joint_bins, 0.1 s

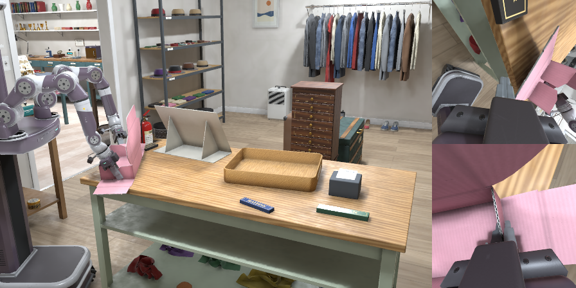R joints -6 42 32 95 -19 -16 26, 510 -122 800, 43 13 -89, 2 -99 -13, 6. L joints 37 44 41 84 72 44 -74, 426 277 802, 34 -57 -75, 37 -65 67, 0. Torso joints 708. Base. Camera 1036 -1930 1514, -3 95 -30, 100 3 -2

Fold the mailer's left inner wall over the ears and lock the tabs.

124 126 133 125 157 130 101 0 125 127 125 129 122 130 133 1 128 128 128 128
